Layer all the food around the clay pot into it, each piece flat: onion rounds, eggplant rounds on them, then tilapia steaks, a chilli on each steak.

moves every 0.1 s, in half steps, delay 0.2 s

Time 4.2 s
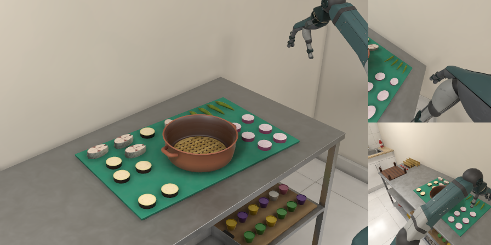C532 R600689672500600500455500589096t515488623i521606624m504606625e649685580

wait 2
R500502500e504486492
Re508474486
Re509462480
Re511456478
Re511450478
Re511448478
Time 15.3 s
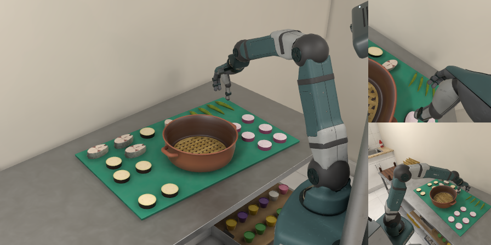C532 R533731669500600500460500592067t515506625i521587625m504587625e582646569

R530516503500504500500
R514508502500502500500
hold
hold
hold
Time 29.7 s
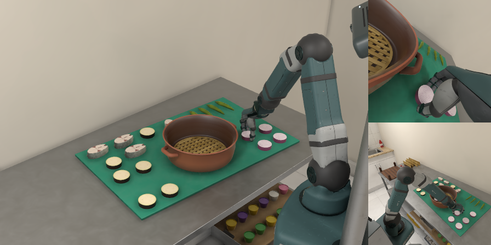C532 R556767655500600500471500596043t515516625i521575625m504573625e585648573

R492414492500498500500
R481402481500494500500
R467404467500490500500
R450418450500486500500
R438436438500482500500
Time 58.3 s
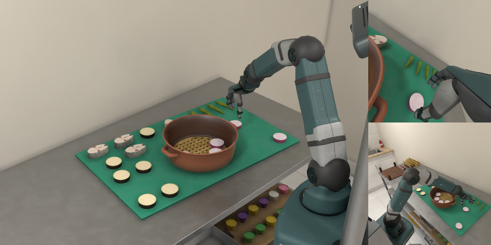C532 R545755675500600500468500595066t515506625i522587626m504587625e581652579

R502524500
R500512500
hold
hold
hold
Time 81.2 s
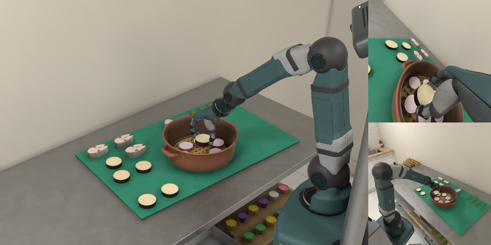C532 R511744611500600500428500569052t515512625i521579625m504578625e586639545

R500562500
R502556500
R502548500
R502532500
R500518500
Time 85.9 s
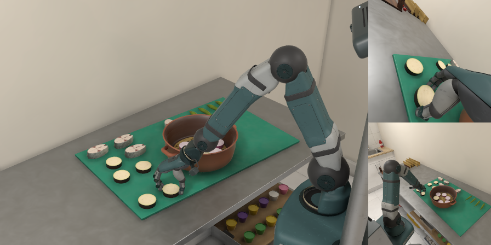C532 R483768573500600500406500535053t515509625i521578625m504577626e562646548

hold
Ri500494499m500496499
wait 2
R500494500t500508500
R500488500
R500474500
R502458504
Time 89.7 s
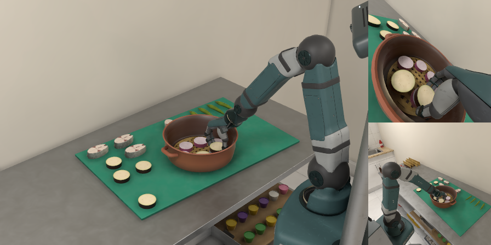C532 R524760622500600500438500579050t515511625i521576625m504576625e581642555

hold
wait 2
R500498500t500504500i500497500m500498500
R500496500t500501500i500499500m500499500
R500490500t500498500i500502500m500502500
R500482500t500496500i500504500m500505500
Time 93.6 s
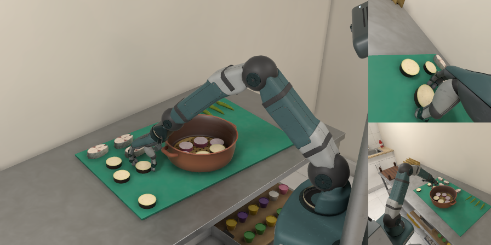C532 R460768606500600500413500548060t515508625i521581625m504583625e547660562

Rt500504500i500495500m500495500
Rt500499500i500501500m500495500
Ri500501500m500495500
Rt500502500i500499500m500500499
Rt501507500i500495500m500500499
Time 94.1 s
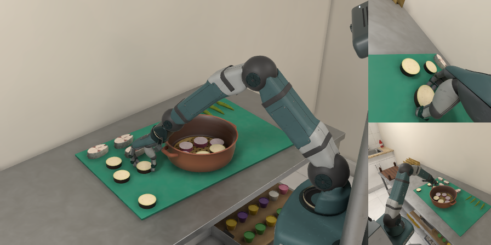C532 R460768606500600500413500548053t515509625i521578625m504576626e547660563

Rt501511499i499494499m500499499
Rt500509500
Rt500508499i500494499m500496500
hold
hold
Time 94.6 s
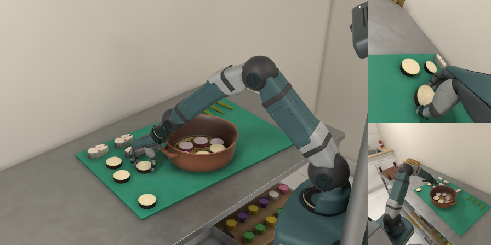C532 R460768606500600500413500548050t515512625i521577625m504576625e547660563

R500494500
R500488500
R500474500
R500460500
R506434502
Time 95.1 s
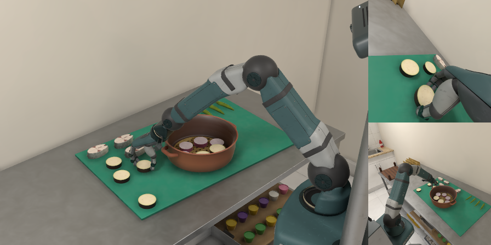C532 R460767606500600500413500548050t515511624i522576625m504575625e547659562

R514410506
R530398511500504500500
R547402514500508500500
R569418522500510500500
R585438529500514500500
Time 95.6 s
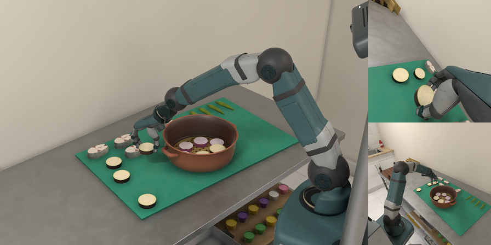C532 R463749607500600500413500549050t515511624i522576625m504575625e556652558

R597472533500516500500
R599502535500516498500
R585524529500514498500
R563532524500512498500
R541530517
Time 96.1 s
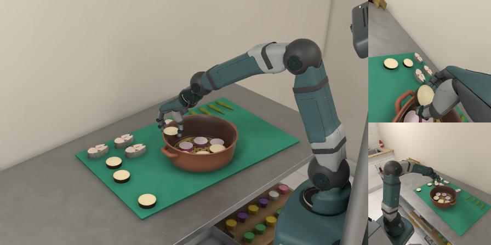C532 R486738614500600500420499560050t515511624i522576625m504575625e572643553

R524524511500504498500
hold
hold
hold
R500520500
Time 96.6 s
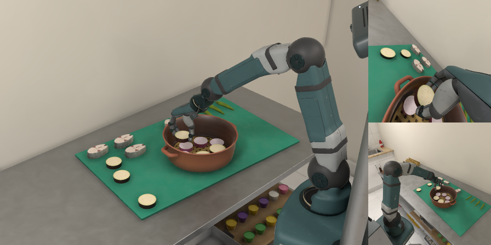C532 R493744617500600500423500564050t515511624i522576625m504575625e574643554

R500542500
R500558500
R500562500
R500558500
R500548500
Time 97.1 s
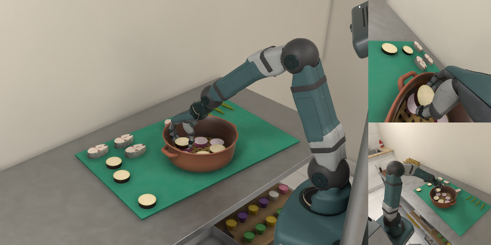C532 R493752617500600500423500564050t515511624i522576625m504575625e571644556

R500530500
R500516500
hold
R500502500
hold
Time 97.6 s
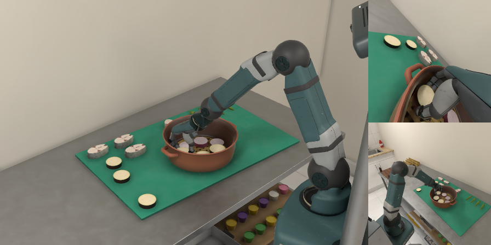C532 R493761617500600500423500564050t515511624i522576625m504575625e566647560

hold
R500498500t500504500i500498500m500499500
R500496500t500501500i500499500m500499500
R500490500t500498500i500502500m500502500
R500484500t500496500i500504500m500504500
R500470500t500490500i500513500m500512500
R500456500i500512500m500513500
R490432494500498500500t500497500
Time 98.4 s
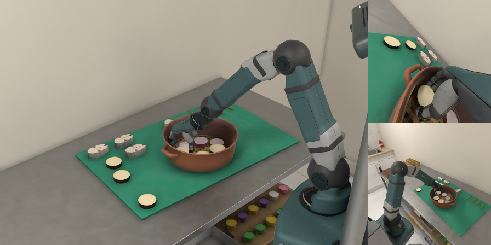C532 R493759617500600500423500564054t515509624i522578625m504578626e567647560

R476416489500496500500
R447422476500490500500
R423444463500484500500
R404478453500480500500
R396504449500480500500
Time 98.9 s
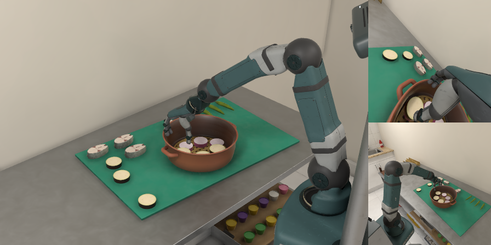C532 R488743615500600500421500561073t515503624i522590625m504590626e572644554

R396524447500482500500
R398536449500482502500
R402548449500484502500
R406556451500486502500
R412564455500486502500
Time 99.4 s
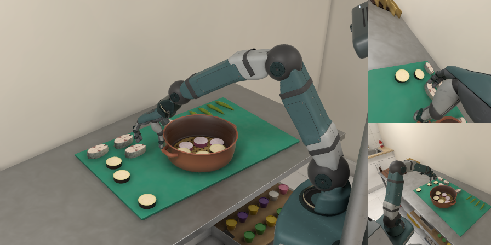C532 R463744603501600500412501547072t515503624i522590625m504590626e559649556

R423568461500488502500
R447564472
R469552485500496502500
R488532494
R496516496
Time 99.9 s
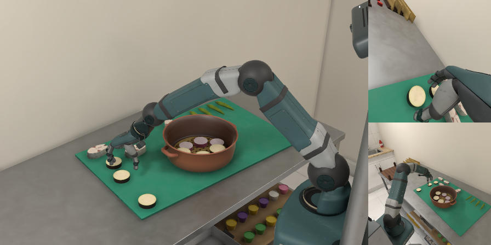C532 R444758593501600500407501538072t515503624i522590625m504591626e542661557

R500506498
hold
hold
hold
hold
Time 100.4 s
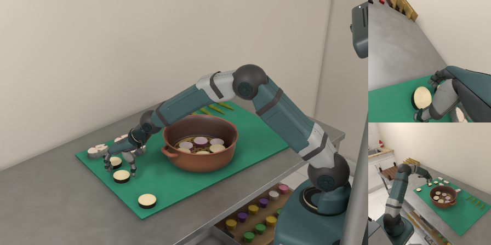C532 R442764592500600500407500537072t515503624i522590625m504590626e539664558

R500508500t500505500i499494500m500495500
R502518502
R502524502t500505500i500494500m500495500
R500522502t500505500i500495500m500495500
R500514500i500495500m500495500
Rt500504500i500495500m500495500
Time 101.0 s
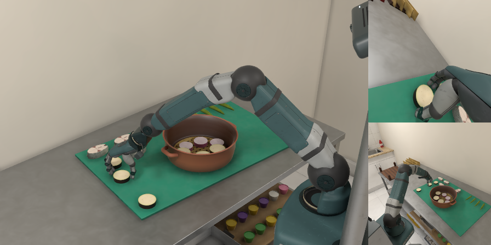C532 R442767593500600500407500537062t515508624i521584625m504585626e539665558

Rt500504500i500495500m500495500
Rt500499500i500500501m500495500
Ri500501500m500494500
Rt500502500i500498500m500499500
Rt501508499i500495499m500500499
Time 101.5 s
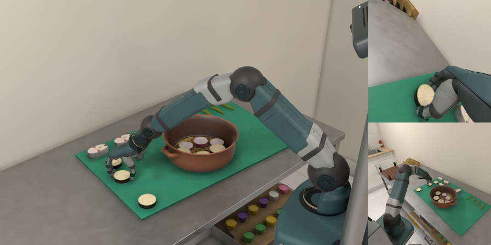C532 R442768592500600500407500537054t515510624i521580626m504578626e538666558

Rt501511499i500494499m500499499
hold
Ri500494500m500496500
R500498500t500508500
R500494500
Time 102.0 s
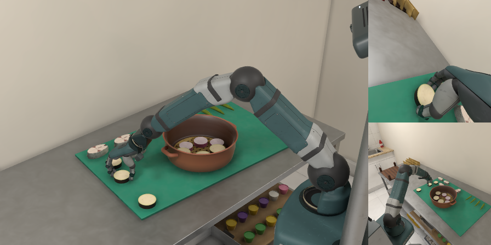C532 R442768592500600500407500537051t515512624i521578625m504578625e538666558

R500486500m500497499
R502474500
R506460504
R524442513500504500500
R545426525500508500500
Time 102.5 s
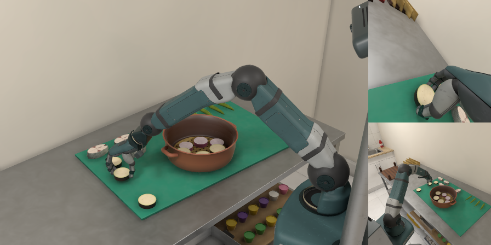C532 R442765592500600500407500537050t515512624i521578626m504577625e539665558

R567422536500512498500
R579430543500514498500
R590442549500516498500
R596452553500516500500
R600458557500518500500
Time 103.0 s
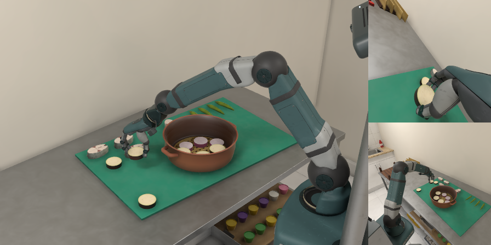C532 R454749599500600500410500543050t515512624i521577626m504577625e552654556

R600464559500520498500
R602472559500520498500
R604478559500520498500
R606484561500522498500
R606488561500524498500
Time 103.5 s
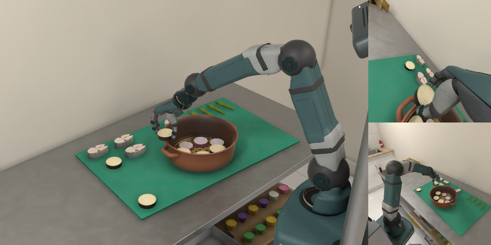C532 R479739612499600500418500557050t515512624i521577626m504577625e569645554

R606496563500524500500
R606502563500524500500
R606512561500526498500
R604522559500524498500
R590528551500522498500
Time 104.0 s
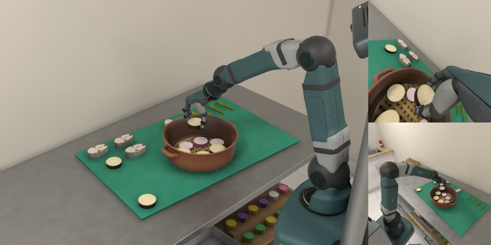C532 R507736628499600500433500574050t515512624i521577626m504577625e581641552

R571530542500518500500
R547526528500512500500
R531518519
R516508509502502498500
hold
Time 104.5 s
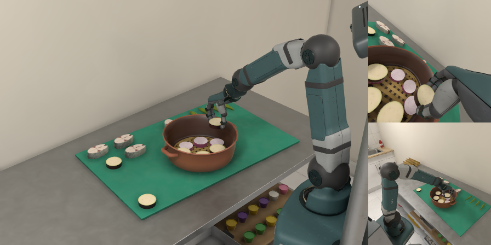C532 R525743637499600500446500584050t515512624i521577626m504577625e584641554

R502500502
hold
R500504500
R500520500
R500540500
R500556502
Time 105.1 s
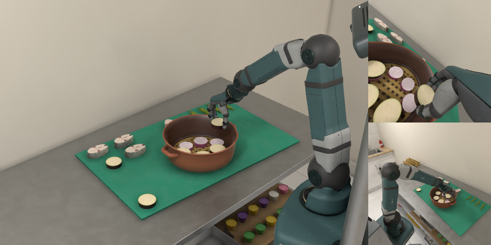C532 R526744638500600500446500584050t515512624i521577626m504577625e584641555

R500562500
R500558500
R498548500
R500532500
R500516500
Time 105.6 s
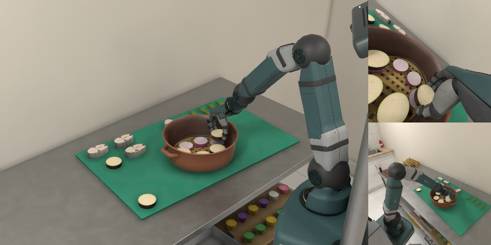C532 R526757638500600500446500584050t515512624i521577626m504577625e580644562

R500506498
hold
R500500500
hold
Rt499506500i499496500m501498500
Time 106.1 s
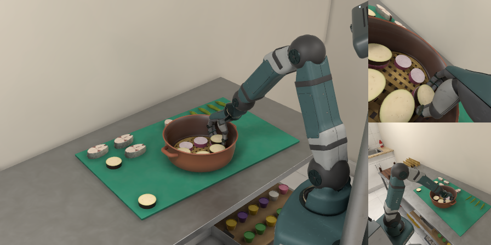C532 R526761638500600500446500584050t515512624i521577626m504577625e578645564

R500498500t500502500i500499500m500499500
R500496500t500499500i500501500m500501500
R500490500t500497500i500503500m500503500
R500482500t500495500i500505500m500505500
R500468500t501490500i500513500m500513500
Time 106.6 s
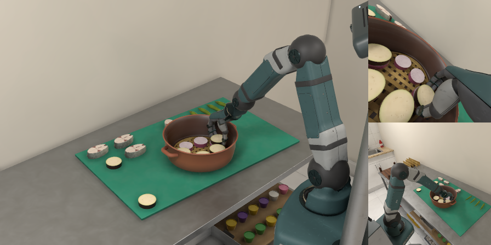C532 R526761638500600500446500584052t515511625i521578626m504578626e578645564

R496454498500500500500t501494500i500510500m500510500
R472436491500494500500
R443428484500488500500
R415438477500482500500
R397454471500478500500
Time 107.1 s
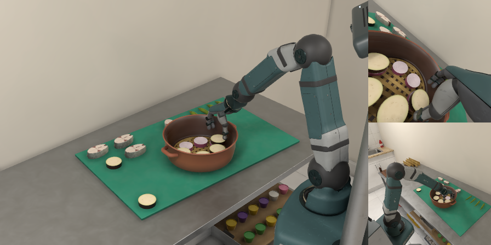C532 R525753638500600500446500584072t515503625i521590626m504589626e581643559

R387470468500478500500
R383480466500478500500
R383488464500478500500
R381494464500480500500
R381500464500480502500
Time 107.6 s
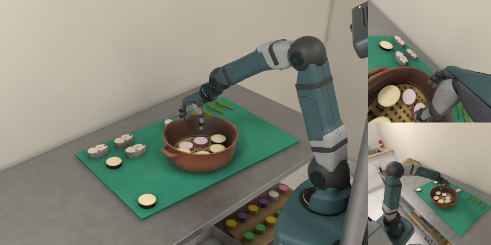C532 R499740631500600500431500572073t515503625i521591626m504590626e575644558

R381506464500482502500
R383512464500482502500
R383518464500482500500
R385524466500484500500
R387530466500486502500
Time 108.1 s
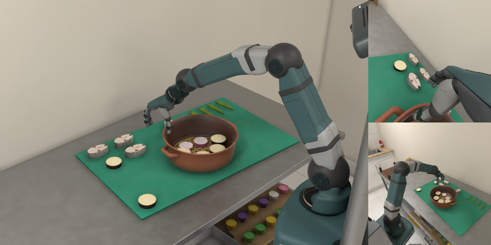C532 R473740624500600500420500560073t515503625i521591626m504590626e560651562

R391540468500486502500
R397552469500488502500
R413568475500490502500
R435576480500492502500
R464566489
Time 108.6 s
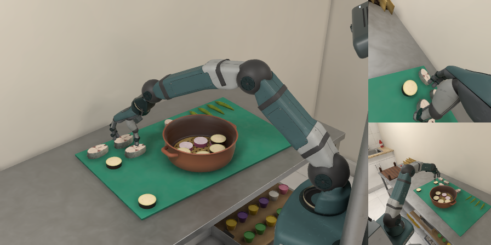C532 R442749615501600500412501548073t515503625i521591626m504590626e541665565

R486546494
R498526500
R502514500
hold
hold
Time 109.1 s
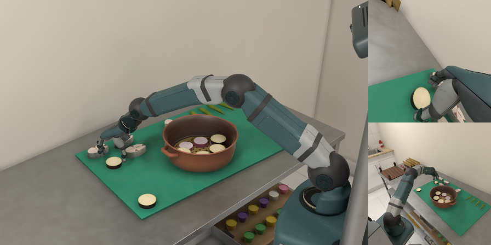C532 R433763612501600500410501544073t515503625i521591626m504590626e533676567

hold
R500500500
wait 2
R500508502t500504500i500498500m500495500
R502518502
R502524502t500504500i500498500m500495500
R500522500t500504500i500497500m500495500
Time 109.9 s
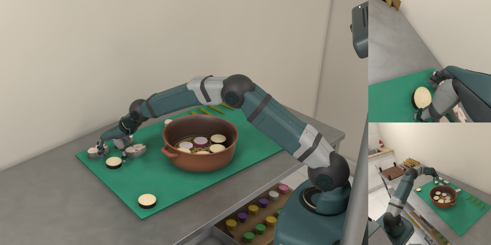C532 R433764612500600500410500545071t515504625i521590626m504589626e533676567

R500514500t500504500m500495500
Rt499504500i500498500m500495500
Rt499504500i500497500m500494500
Rt500504500m500494500
Rt500504500i500497500m500494500
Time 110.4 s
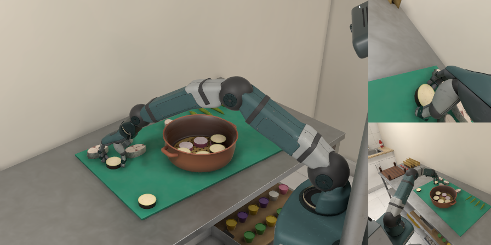C532 R433768612500600500410500545059t515510625i521586626m504581626e532678567

Rt500499500i500497500m500500499
Ri500496499
Ri500496500
Ri500495500
Ri500495500
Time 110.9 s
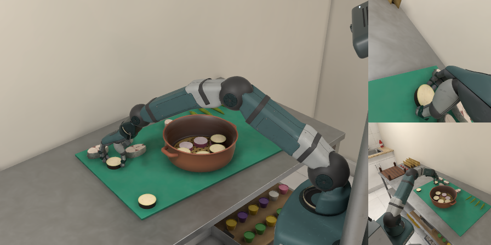C532 R433768612500600500410500545054t515511625i521582626m504577626e532678567

Ri500495500
Rt500505500i500499500m500499500
R500498500t501510499i500497499m500498500
R500494500
R500488500t501509499i499494499m500497500
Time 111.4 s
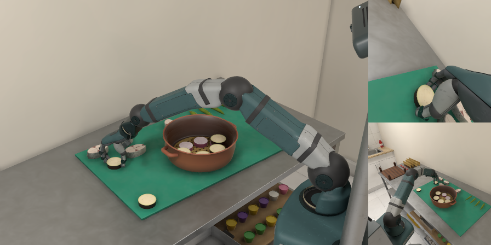C532 R433768612500600500410500545053t515510625i521577626m504578625e532678567

R502476500i499493499m500496499
R508464502
R526446509500504500500t500507500
R547434516500506500500
R567428524500508500500
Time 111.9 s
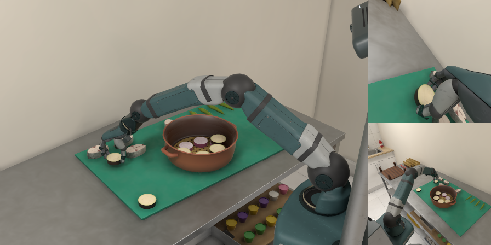C532 R434763612500600500411500545049t515513624i521577625m504576625e533675567

R581434527500510500500
R589442531500512500500
R593450533500512500500
R597456535500514498500
R599462535500516498500
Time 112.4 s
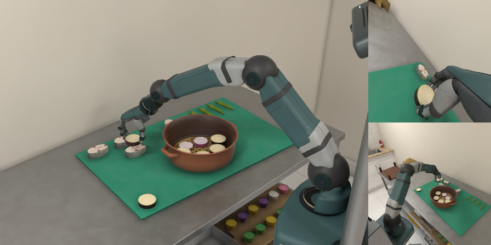C532 R453747619499600500415499552049t515512625i521577625m504576625e547660565

R601470537500516498500
R603480537500516498500
R605494537500518498500
R601506537500518498500
R583516531500514498500
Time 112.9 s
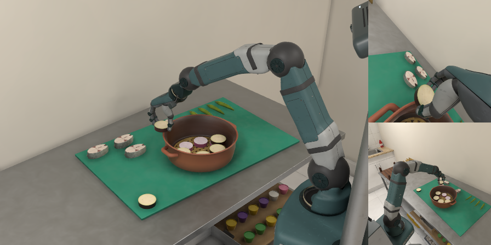C532 R478739627500600500423500563049t515512625i521577625m504576625e563649561

R563522524500512498500t499508499i500495500
R541520517
R524516511500504500500
R512508506500502500500
hold
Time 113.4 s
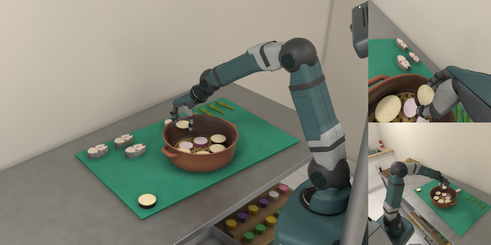C532 R495743633500600500430500571049t514512624i521577625m504576625e571646561

hold
hold
R500520500
R500540500
R500558500
R500562500
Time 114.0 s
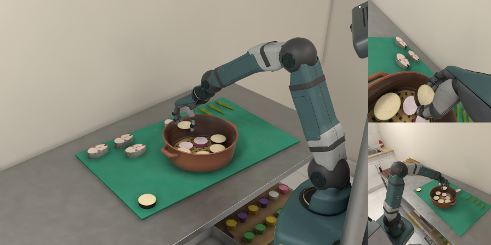C532 R496745633500600500430500572049t514512624i521577625m504576625e571646561

R502558498
R500546500
R500530500t501508499
R502518500
hold
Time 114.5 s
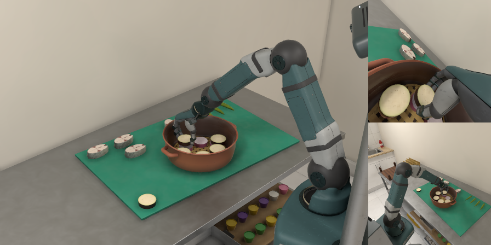C532 R496759633500600500430500572049t514512624i521577625m504576625e566650566

R500502500
hold
hold
R500498500t501506500i500496500m500498500
R500494500t500502500i500499500m500499500
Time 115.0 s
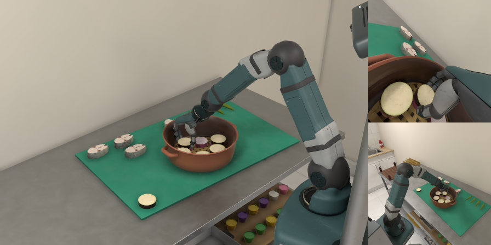C532 R496761633500600500430500572049t514512624i521577625m504576625e565651567

R500490500t500499500i500501500m500501500
R500484500t500497500i500503500m500503500
R500470500t500495500i500505500m500505500
R500456498t500489500i500513500m500513500
R495436484500496500500t500493500i500510500
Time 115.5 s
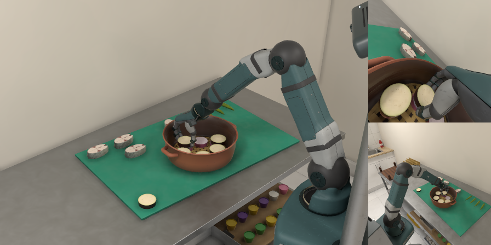C532 R496759633500600500430500572054t515510624i521579626m504578625e566650567

R487420468500494500500t501497500
R474426441500488500500
R465448417500482500500m501501500
R459472401500478498500
R457488395498478500500
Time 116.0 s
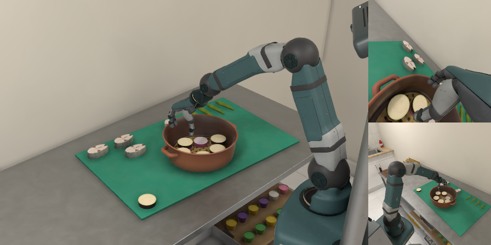C532 R492743625500600500426499567073t515503624i521590626m504590625e572645558

R454502391498476500500
R454512391498476500500
R454520391500476500500
R454524391500476500500
R454530393498476500500
